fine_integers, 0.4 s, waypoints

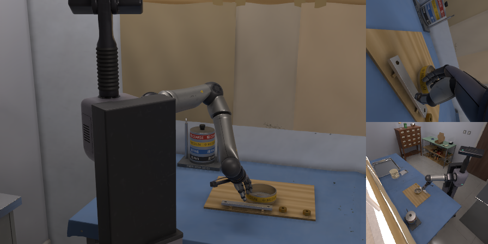R -55 -503 64, -15 -30 -94, 65 -74 14, 30, tips 12 18 105, 18 60 105, 3 60 105, -10 61 102. Base. Camera -1193 630 800, 77 -57 -27, -59 -80 0
-5516,-50269,6442,27066,9849,-3587,2959,1246,1812,10452,1785,6017,10521,322,6045,10490,-1035,6110,10186,0,0,0

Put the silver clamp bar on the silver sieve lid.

-5258,-50257,2648,27073,9847,-3611,2991,1259,1813,10451,1786,5955,10523,319,6040,10494,-1041,6178,10189,22,4,4
